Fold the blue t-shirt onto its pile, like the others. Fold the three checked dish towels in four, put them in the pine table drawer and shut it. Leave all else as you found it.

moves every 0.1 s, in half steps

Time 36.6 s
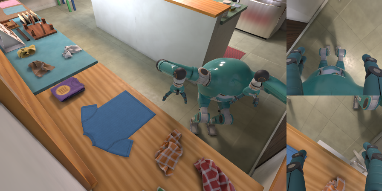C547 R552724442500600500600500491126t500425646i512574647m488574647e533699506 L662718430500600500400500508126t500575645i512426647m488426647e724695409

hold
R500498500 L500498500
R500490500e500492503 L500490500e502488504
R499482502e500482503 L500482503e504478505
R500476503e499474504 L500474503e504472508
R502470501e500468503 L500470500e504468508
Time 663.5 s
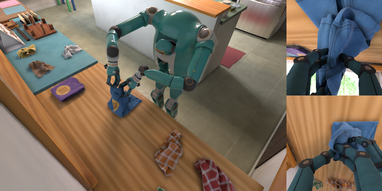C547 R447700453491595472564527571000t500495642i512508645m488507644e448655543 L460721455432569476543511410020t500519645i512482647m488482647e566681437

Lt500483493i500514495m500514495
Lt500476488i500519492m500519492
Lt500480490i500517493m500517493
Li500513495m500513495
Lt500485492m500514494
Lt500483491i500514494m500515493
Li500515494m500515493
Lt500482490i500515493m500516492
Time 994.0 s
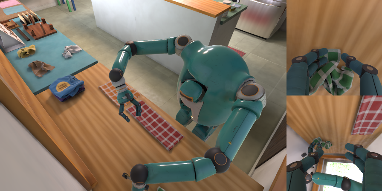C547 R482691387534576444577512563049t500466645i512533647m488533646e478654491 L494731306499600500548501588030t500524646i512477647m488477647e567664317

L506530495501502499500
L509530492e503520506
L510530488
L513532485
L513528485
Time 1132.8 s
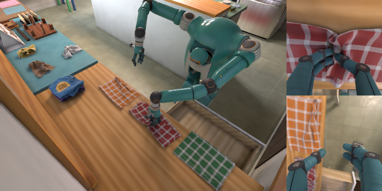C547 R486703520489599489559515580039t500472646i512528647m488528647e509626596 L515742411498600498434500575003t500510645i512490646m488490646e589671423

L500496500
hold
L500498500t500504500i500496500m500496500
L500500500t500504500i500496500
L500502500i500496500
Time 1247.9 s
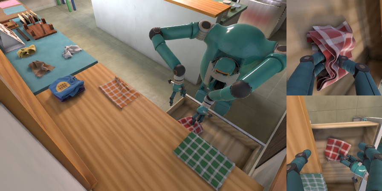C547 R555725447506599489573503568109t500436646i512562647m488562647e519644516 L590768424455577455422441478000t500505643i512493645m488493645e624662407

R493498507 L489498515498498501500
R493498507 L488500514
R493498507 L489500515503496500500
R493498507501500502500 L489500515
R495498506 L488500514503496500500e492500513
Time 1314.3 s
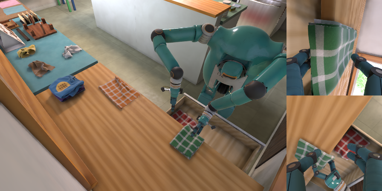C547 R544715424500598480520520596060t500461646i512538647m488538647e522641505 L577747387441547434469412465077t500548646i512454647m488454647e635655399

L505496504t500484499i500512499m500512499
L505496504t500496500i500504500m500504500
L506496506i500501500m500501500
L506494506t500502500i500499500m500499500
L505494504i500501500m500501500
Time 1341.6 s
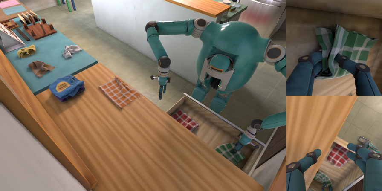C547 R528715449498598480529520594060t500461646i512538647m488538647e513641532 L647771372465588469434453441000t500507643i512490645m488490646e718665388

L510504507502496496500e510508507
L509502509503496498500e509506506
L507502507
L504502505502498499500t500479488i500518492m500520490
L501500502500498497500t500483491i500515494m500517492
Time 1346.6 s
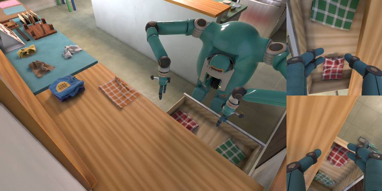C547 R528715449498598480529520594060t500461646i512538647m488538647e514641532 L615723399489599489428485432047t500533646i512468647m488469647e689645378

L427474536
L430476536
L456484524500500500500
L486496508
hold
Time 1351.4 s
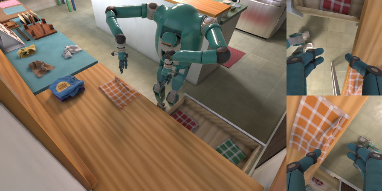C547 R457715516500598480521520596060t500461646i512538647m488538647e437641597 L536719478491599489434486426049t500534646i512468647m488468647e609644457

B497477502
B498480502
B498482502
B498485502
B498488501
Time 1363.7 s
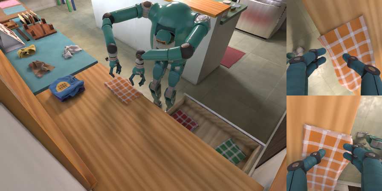C547 R441729517497600499552503586040t500472645i512528647m488528647e431650589 L486727487484597481404480479038t500528646i512473647m488473647e564650477

R494496494498486501500 L503496528488528503500t500501500m500499500
R491498493498486501500 L503496528489528502500t500502500i500498500m500498500
R490498494498486501500 L501498530489530502500t500501500i500499500
R492498495501486502500 L500498528488530503500t500501500i500499500
R494498494501486502500 L500498528488530503500t500501500i500499500m500499500
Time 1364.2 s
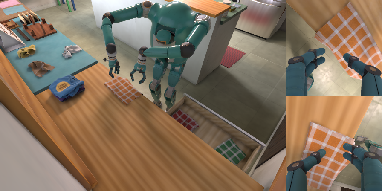C547 R438728516496600498540504592040t500472645i512528647m488528647e431650588 L486726495475594476403477508041t500530646i512471647m488471647e563648477

R494500494498484501500 L501500525488528503500t500502500i500498500m500498500
R494500494498486501500 L500500523490528503500
R493500497499486503500 L499500522489530502500i500498500
R495500496499486503500 L498502520486528499500t500501500
R495500496500488500500 L498502520483526499500t500501500m500499500
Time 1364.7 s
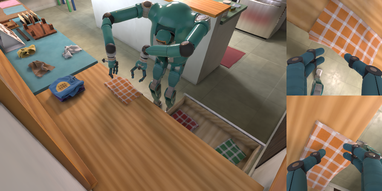C547 R437728515495600496527505596040t500472645i512528647m488528647e431650588 L486726501467590473410478537045t500532646i512469647m488469647e562647477

R495502496500488500500 L498502520482526497500t500501500i500499500
R496500498500488500500 L498504520482526497500t500502500i500498500m500498500
R496500498500488500500 L498506520482526497500
R495500496500488500500i500499500 L497506518481526495500m500498500e477488516
R495500496501486502500 L497506518481526495500e475486517
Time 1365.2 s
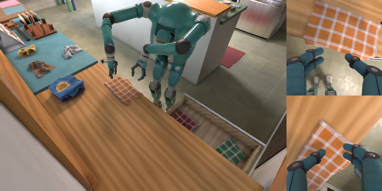C547 R436728514496600496516505599039t500472645i512528647m488528647e431650587 L485727506462586466421489561049t500534646i512467647m488468647e557645481

R496502498501486502500 L496506521482526497500t500501500i500499500
R496502498500488500500 L498508520484526496500m500499500
R495500496500488500500 L497508518482526497500t500502500i500498500m500498500
R495500496501488502500 L495508519482526497500
R496500498501488502500 L495510519481526495500t500502500i500498500
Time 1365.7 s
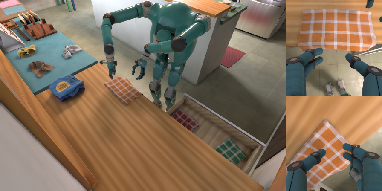C547 R435728513495600496504504600039t500472645i512527647m488528647e432650586 L484729511456581462439504579052t500535646i512466647m488466647e551643485

R496500498500488500500 L496510516481526495500
R496500498500488500500 L496510516482526497500t500502500i500498500m500498500
R496500498500488500500 L495510519482528497500t500501500i500499500
R495500496501488502500 L494510517482526497500t500501500i500498500
R495500496501486502500 L496510516482526497500t500501500i500499500
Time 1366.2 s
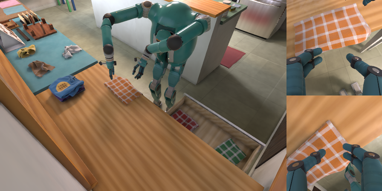C547 R433728512495600496492503600039t500472645i512527647m488528647e432650586 L482731516449576460461521589055t500537646i512464647m488464647e546643490

R496500498500486500500 L495512515482526497500t500502500i500498500m500499500
R496500498500488500500 L494512517482526497500i500499500
R496502498500488500500i500499500 L493510516482526497500i500498500m500498500
R496500498500488500500t500500501m500499500 L493510516481526495500t500501500i500499500e479492524
R496500498501488502500 L493512516481526495500t500502500i500498500m500498500e478492525
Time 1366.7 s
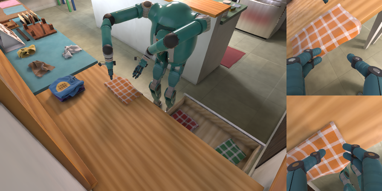C547 R432728511495600496480503598039t500471645i512527647m488528647e432650585 L480734520442571460484538591059t500539646i512462647m488463647e541642495

R496500498501488502500 L491512517479524496500m500498500
R496502498500486500500 L493512516479520496500t500502500i500498500m500497500
R496500498500486500500 L493512516477518497500i500498500m500498500
R496502498500488500500t500501500 L490514515475520496500t500502500i500497500m500498500
R496502498501488502500 L491514517475520496500t500502500i500498500
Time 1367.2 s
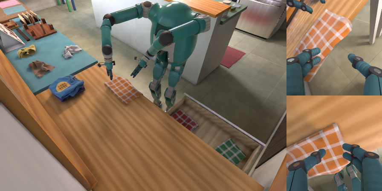C547 R431728510495600496468502595038t500472646i512527647m488527647e432650584 L478737525436565458504557582064t500541646i512460647m488460647e534644504

R496502498501486502500 L492514514475518496500t500503500i500498500m500497500
R496502498500486500500 L492514514477518497500m500498500
R496502498500486500500 L491516517477520497500t500502500i500497500m500497500
R496502498500488500500 L491518517475520496500i500498500
R496502498500488500500 L490518515475518496500t500502500i500497500m500498500
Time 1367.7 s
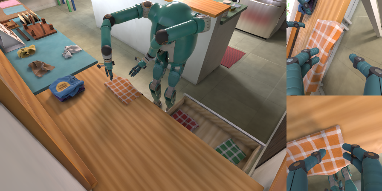C547 R430728510495600496456501590038t500472646i512527647m488527647e433651584 L475742529430557456519573565069t500544645i512457647m488457647e529647514

R497504499501486502500 L490518515476518495500t500502500
R496504498501486502500m500499500 L490518515476520495500t500503500i500498500m500498500
R495504499500488500500 L490520515476520498500m500498500
R495504499500488500500 L490520515476520498500t500502500i500498500m500497500e495526526
R496504498500486500500 L490520515476518495500i500498500e503532512
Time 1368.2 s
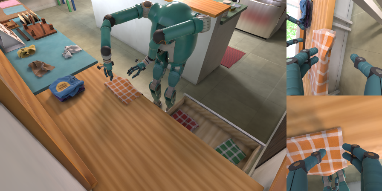C547 R429729509495600496447501585037t500472646i512527647m488527647e433651583 L473746532425550457531584544074t500547646i512455647m488455647e526652523

R498502497501486502500 L489520513476518495500t500502500i500497500m500497500e504534507
R496502498501486502500 L489520513477520497500t500502500m500498500
R497506499500488500500 L492520514477518497500
R497502499500494500500 L492510507486512499500
R498500501500498500500 L498504504
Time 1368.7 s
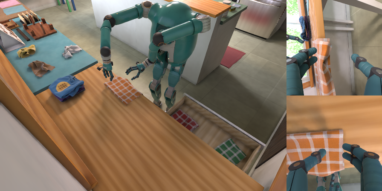C547 R428730509495600496437500578037t500472646i512527647m488526646e433652583 L470751536419543461539590519079t500549646i512452647m488452647e526659528

L500500500500500500500
hold
hold
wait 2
L503498501
hold
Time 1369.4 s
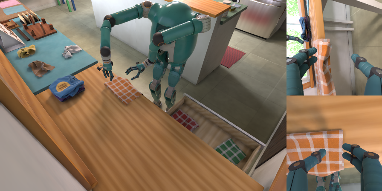C547 R428730509495600496437500577037t500472646i512527647m488526646e433652583 L470751536419543461539590519079t500549646i512452647m488452647e526659528

hold
hold
R485508495502500499500t500501500i500499500
R471516490503498498500
R471522490502498496500
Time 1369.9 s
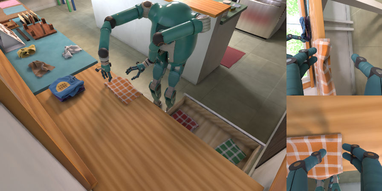C547 R424732508496600498436499577036t500473646i512526647m488526646e434653581 L470751536419543461539590519079t500549646i512452647m488452647e526659528

R473524490501498497500m500499500
R480524493501498497500
R485526495503498498500
R489530497503500498500
R493530497502500496500
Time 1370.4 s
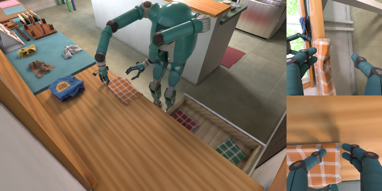C547 R420740506500600500435500576035t500473646i512526647m488526646e438659575 L470751536419543461539590519079t500549646i512452647m488452647e526659528

R496518498
hold
hold
hold
hold
hold
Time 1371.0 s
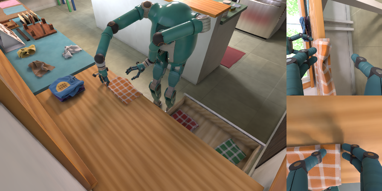C547 R420741506500600500435500576035t500473646i512526647m488526646e439660574 L470751536419543461539590519079t500549646i512452647m488452647e526659528

R501502502
hold
hold
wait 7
R500502500
R500504500
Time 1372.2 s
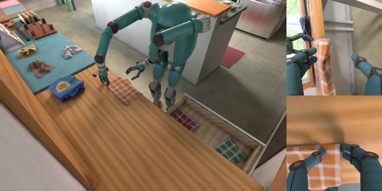C547 R420742506500600500435500576035t500473646i512526647m488526646e439660574 L470751536419543461539590519079t500549646i512452647m488452647e526659528

R500506500
R500506500
R500506500
R500508500
hold
R500506500t500501500i500499500
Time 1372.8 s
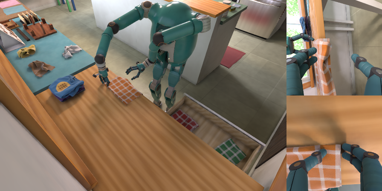C547 R420742506500600500435500576035t500474645i512526647m488526646e440661574 L470751536419543461539590519079t500549646i512452647m488452647e526659528

Rt500507498i500494499m500495499
Rt500514495i500488497m500489497
R498504501t500520493i500483495m500485496
Rt500522491i500481494m500482494
R500500500t500517493i500485495m500485495
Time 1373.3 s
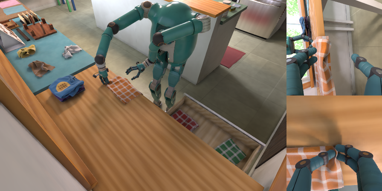C547 R420743506500600500435500576000t500495638i512509642m488510642e440661574 L470751536419543461539590519079t500549646i512452647m488452647e526659528

R500502500t500506499i500493499m500493499
Rt500500502i500498501m500499501
R500504500t500497503i500500501m500500501
R500506500t500496503i500501501m500501501
Rt500495504m500502502
Rt500494504i500502502m500503502
Rt500495503
Rt500493502i500504501m500504501
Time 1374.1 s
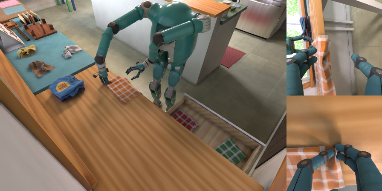C547 R420743506500600500435500576002t500492643i512510645m488511645e440661574 L470751536419543461539590519079t500549646i512452647m488452647e526659528

Rt500490503i500507502m500506502
Rt500489503i500508502m500507502
R499506503t500489503i500508502m500507502
R499506503t500490503i500508502m500507502
R501506502t500491502i500507501m500507501
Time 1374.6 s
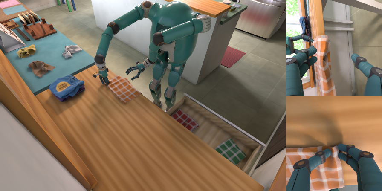C547 R420743506500600500435500576016t500483644i512517646m488516646e440661574 L470751536419543461539590519079t500549646i512452647m488452647e526659528

R501506502t500492502i500506501m500506501
Rt500498501i500501500m500501500
Rt500509498i500492498m500491498
R501504502t500520492i500483494m500483494
Rt500527486i500477491m500477491
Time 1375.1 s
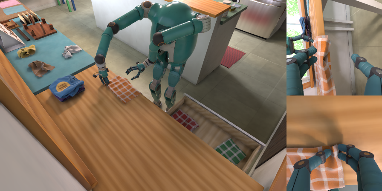C547 R420743506500600500435500576006t500489642i512512644m488512644e440661574 L470751536419543461539590519079t500549646i512452647m488452647e526659528

R498502501t500521489i500482493
R500502500t500514493i500488495m500488495
R500504500t500511496i500492498m500491497
R500506500t500507497i500494498m500493498
R500508500t500504499i500497499m500495499
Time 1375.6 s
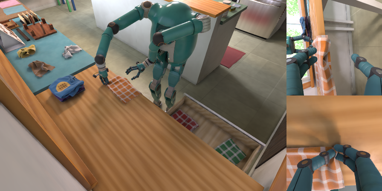C547 R420743506500600500435500576000t500494641i512507644m488508644e440661574 L470751536419543460539590519079t500549646i512452647m488452647e526658528

Rt500501500i500499500m500498500
Rt500498501i500501501m500499500
Rt500497502i500502502m500501501
R501506502t500499501i500500501m500499500
Rt500504499i500497499m500496499
Rt500510496i500492497m500491497
R501506502t500518490i500485493m500484493
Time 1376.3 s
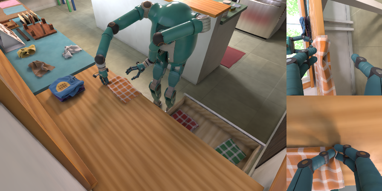C547 R420743506500600500435500576000t500494642i512507644m488507645e440661574 L470751536419543461539590519079t500549646i512452647m488452647e526659528

Rt500521488i500482491m500482491
R500504500m500482491
Rm500482491
hold
R499506503
hold
Rt500520488
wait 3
L487500498
L473500497500498500500t500501500i500499500m500499500
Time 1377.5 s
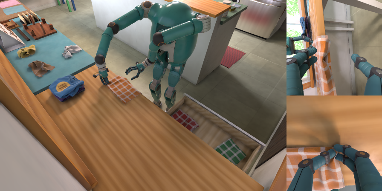C547 R420743506500600500435500576000t500494642i512507644m488507644e440661574 L468751536419543460539590519079t500549646i512452647m488452647e526659528

L467500496501498497500e502504496
L469500495501498497500e505508488
L471500490500498500500
L471500490500498500500
L470498488e503506493
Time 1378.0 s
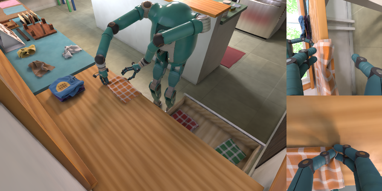C547 R420743506500600500435500576000t500494642i512507644m488507644e440661574 L460751534420544459539590520081t500550646i512452647m488452647e527660527

L469500486e506508490
L468502482
L469500483
L480500491
hold
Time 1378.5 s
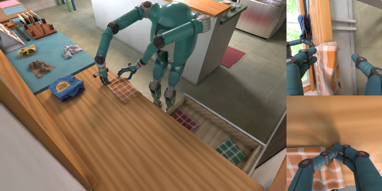C547 R420743506500600500435500576000t500494642i512507644m488507644e440661574 L453751530420544459540590520081t500550646i512452647m488452647e527662526

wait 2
L499500498
L493500497
L490500494
L490500494
L490500494
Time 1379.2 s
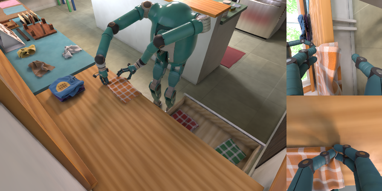C547 R420743506500600500435500576000t500494642i512507644m488507644e440661574 L451751529420544459539590520081t500550646i512452647m488452647e527662526

L490500494
L490502494
L490502494503500501500
L491500493
L490498492
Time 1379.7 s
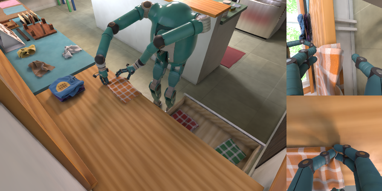C547 R420743506500600500435500576000t500494642i512507644m488507644e440661574 L449751528420544459539590521081t500550646i512452647m488452647e528663526

L489500493
L490500494
L490500494
L490500494
L490500494
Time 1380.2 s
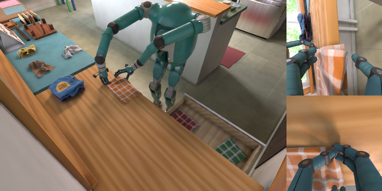C547 R420743506500600500435500576000t500494642i512507644m488507644e440661574 L446751526420544459539590521081t500550646i512452647m488452647e528663526

L490498494
L490498494t500498500i500502500m500502500
L493498497t500495500i500504500m500504500
L497496499t500498500i500501500m500501500
L501492502t500497500i500504500m500504500e502498492
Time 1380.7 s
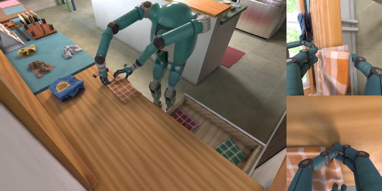C547 R420743506500600500435500576000t500494642i512507644m488507644e440661574 L444750525420544459539590521075t500547646i512454647m488454647e528663526

L503490501t500501500i500501500m500501500e501494490
L505490501t500493500i500507500m500507500
L505492501t500499500i500503500m500503500
L507492503t500496500i500504500m500504500
L507494503t500495500i500504500m500504500
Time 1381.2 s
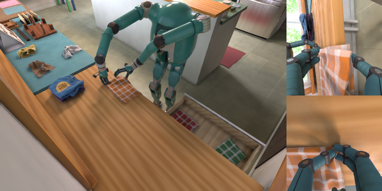C547 R420743506500600500435500576000t500494642i512507644m488507644e440661574 L446747526420544459539590521068t500543646i512459647m488458647e528661524

L508494505t500484498i500511499m500511499
L508494505t500499500i500501500m500501500
L508494505t500501500i500501500m500501500
L508494505t500499500i500501500m500501500
L506494506t500491499i500506499m500506499
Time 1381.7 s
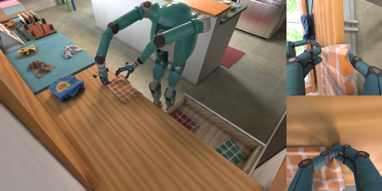C547 R420743506500600500435500576000t500494642i512507644m488507644e440661574 L448746527420544459539590521056t500537645i512464647m488464647e527659523

L505492504t500499500i500501500m500501500
L504492502t500496500i500504500m500504500
L505492504
L505492504t500492499i500505500m500505500
L505492504t500481495i500514497m500514497
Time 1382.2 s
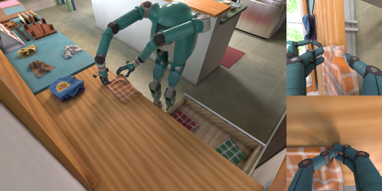C547 R420743506500600500435500576000t500494642i512507644m488507644e440661574 L449743528420544459539590521044t500530645i512469646m488469646e527656523

L505492504t500497500i500504500m500505500
L505492504t500497500i500504500m500504500
L505492504t500507503i500497502m500497502
Lm500498501
hold
